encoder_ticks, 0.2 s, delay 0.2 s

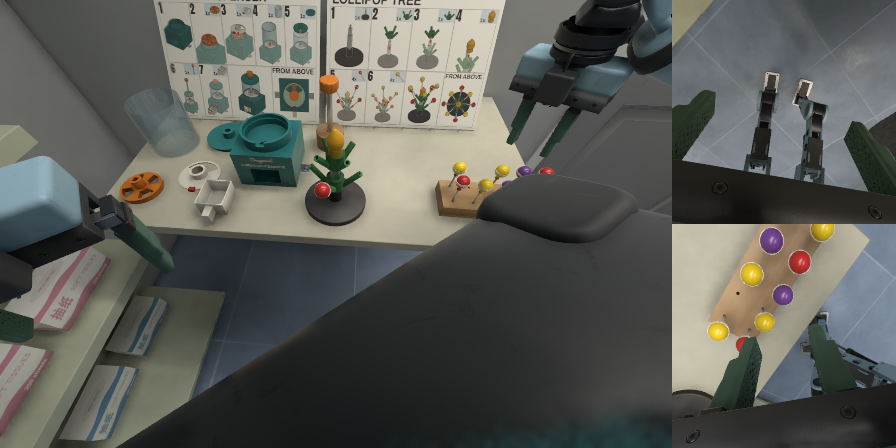R joints 135 97 -87 123 102 -116 109, 294 -485 191, -11 -4 -99, -98 -16 11, 41. L joints 147 33 -98 122 -62 85 -94, 364 104 221, 0 0 -100, 0 -100 0, 110. Torso joints 419. Base. Camera 169 -38 455, 48 -31 -82, -54 -84 0
3583,3153,1054,3451,3204,726,3287,41,3720,2424,935,3434,1338,3012,976,110,419,0,0,2048

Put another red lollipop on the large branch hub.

3423,3216,1119,3360,3187,769,3176,41,3719,2424,933,3435,1337,3011,975,110,420,0,0,2048
